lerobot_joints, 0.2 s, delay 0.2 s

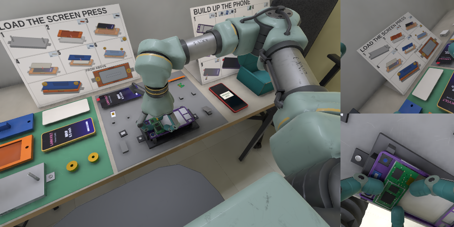R joints 98 39 -99 124 -119 100 -37, 404 -154 843, 0 0 -100, 0 -100 0, 37, tips 0 -28 133, 22 13 132, -22 13 132. L joints 22 83 -19 126 -75 11 -115, 503 277 1046, 75 -66 -6, -66 -75 -1, 142, tips 0 82 147, 71 -41 147, -71 -41 147. Torso joints 251. Base. Head -27 49. Camera 94 -34 1284, 58 -30 -76, -45 -89 0
{"right_j1.pos": 97.6, "right_j2.pos": 39.5, "right_j3.pos": -99.0, "right_j4.pos": 123.6, "right_j5.pos": -118.6, "right_j6.pos": 100.2, "right_j7.pos": -37.2, "right_grip.pos": 26, "right_thumb_x.pos": 0.0, "right_thumb_y.pos": -28.0, "right_thumb_z.pos": 133.1, "right_index_x.pos": 21.7, "right_index_y.pos": 13.3, "right_index_z.pos": 132.2, "right_middle_x.pos": -21.7, "right_middle_y.pos": 13.3, "right_middle_z.pos": 132.0, "left_j1.pos": 21.7, "left_j2.pos": 83.2, "left_j3.pos": -19.5, "left_j4.pos": 125.7, "left_j5.pos": -74.6, "left_j6.pos": 11.1, "left_j7.pos": -115.3, "left_grip.pos": 100, "left_thumb_x.pos": 0.0, "left_thumb_y.pos": 82.0, "left_thumb_z.pos": 146.6, "left_index_x.pos": 71.1, "left_index_y.pos": -41.0, "left_index_z.pos": 146.5, "left_middle_x.pos": -71.1, "left_middle_y.pos": -41.0, "left_middle_z.pos": 146.5, "t1.pos": 251.1, "forward.pos": 0.0, "left.pos": 0.0, "turn_left.pos": 0.0, "pan.pos": -27.0, "tilt.pos": 49.0}

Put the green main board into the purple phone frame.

{"right_j1.pos": 97.2, "right_j2.pos": 39.5, "right_j3.pos": -99.1, "right_j4.pos": 123.7, "right_j5.pos": -119.0, "right_j6.pos": 99.9, "right_j7.pos": -37.0, "right_grip.pos": 15, "right_thumb_x.pos": 0.0, "right_thumb_y.pos": -24.2, "right_thumb_z.pos": 131.5, "right_index_x.pos": 19.1, "right_index_y.pos": 10.5, "right_index_z.pos": 130.6, "right_middle_x.pos": -18.9, "right_middle_y.pos": 10.8, "right_middle_z.pos": 130.3, "left_j1.pos": 21.7, "left_j2.pos": 83.2, "left_j3.pos": -19.5, "left_j4.pos": 125.7, "left_j5.pos": -74.5, "left_j6.pos": 11.1, "left_j7.pos": -115.3, "left_grip.pos": 100, "left_thumb_x.pos": 0.0, "left_thumb_y.pos": 82.0, "left_thumb_z.pos": 146.6, "left_index_x.pos": 71.1, "left_index_y.pos": -41.0, "left_index_z.pos": 146.5, "left_middle_x.pos": -71.1, "left_middle_y.pos": -41.1, "left_middle_z.pos": 146.5, "t1.pos": 251.2, "forward.pos": 0.0, "left.pos": -0.2, "turn_left.pos": 0.0, "pan.pos": -27.0, "tilt.pos": 49.0}
